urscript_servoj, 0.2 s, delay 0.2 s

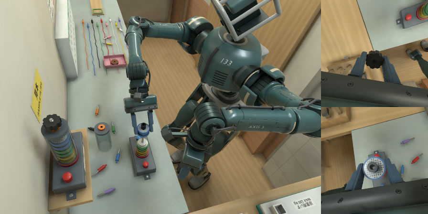R joints 104 12 -95 77 -70 54 -10, 533 109 197, 18 58 -79, 96 -30 0, 45. L joints 137 47 -127 84 112 -84 159, 526 326 256, 19 4 -98, -74 -65 -17, 35. Torso joints 365. Base. Camera 788 509 856, -42 -52 -74, -84 54 9
servoj([1.8183, 0.2087, -1.6654, 1.3424, -1.2153, 0.9389, -0.1815]) # right
rq_move(150) # right
servoj([2.3826, 0.8125, -2.2209, 1.4701, 1.9622, -1.4709, 2.7786]) # left
rq_move(173) # left
set_torso([0.365])
set_base([0.000, 0.000, 0.0000])

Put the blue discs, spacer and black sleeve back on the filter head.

servoj([1.7487, 0.2147, -1.7110, 1.3732, -1.2761, 0.8594, -0.1712]) # right
rq_move(173) # right
rq_move(255) # left
